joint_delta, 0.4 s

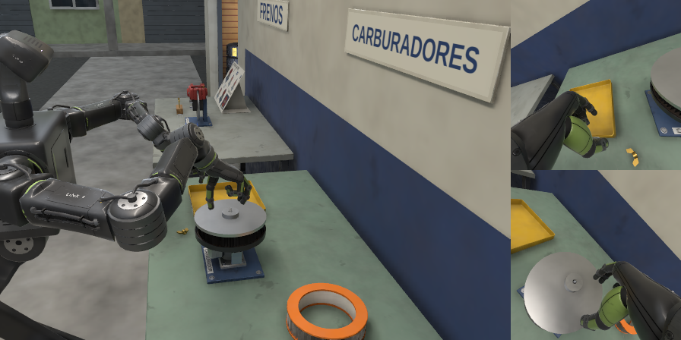R joints 90 38 -79 109 -117 80 -123, 512 -91 222, 0 0 -100, 97 25 0, 72, tips 15 3 124, 24 90 125, 6 90 125, -10 40 66, -21 39 60. L joints 89 55 -90 132 51 -88 106, 441 183 162, 8 -18 -98, -91 -41 0, 31, tips 15 -15 125, 15 -79 125, 6 -43 74, -10 -40 66, -22 -39 59. Torso joints 378. Base. Camera 357 -1095 747, 21 90 -39, 98 -22 1

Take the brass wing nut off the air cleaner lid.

R500499500499500500500499t500500500i500500500m500500500r500500500l500500500 L358519439579264584683501t500501500i500500500m500500500r500500500l500500500 B500500500
